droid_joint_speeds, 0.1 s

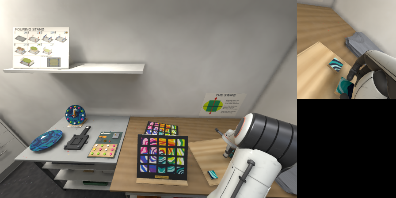R joints 41 26 113 -73 26 88, 481 -451 47, 0 0 -100, 22 -98 0, 22, tips 24 37 155, 24 97 157, 9 62 96, -14 58 85, -31 57 77. Torso joints 500. Base. Camera 32 157 792, 87 2 -50, 3 -100 0

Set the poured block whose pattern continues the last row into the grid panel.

[-0.08, -0.25, -0.10, 0.99, -0.22, -1.39, 0.95, -0.002, 0.016, 0.001, 0.000, -0.010, -0.004, 0.000, 0.007, -0.016, 0.002, 0.004, -0.016, -0.004, 0.006, -0.010, 0.000, 0.000, 0.000, 0.00]
